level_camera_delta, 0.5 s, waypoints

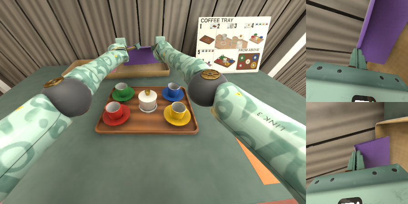R 26 214 684, -10 20 98, 2 98 -19, 2. L -168 215 663, -8 19 98, 4 98 -19, 2. Base. Head -6 46. Camera 344, 0 72 70, 100 0 0

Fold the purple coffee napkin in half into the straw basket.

R500515487486500500501 L501507486488500500501 B500500500 E500500
